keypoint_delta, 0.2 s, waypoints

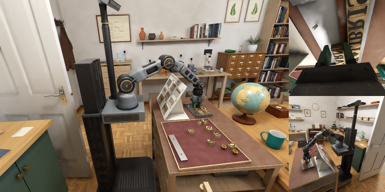R 416 529 1037, 0 100 -1, 99 0 16, 37. Base. Camera 574, -1 38 93, 100 3 0

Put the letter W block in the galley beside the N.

R498485494497499503507499498 B500500500
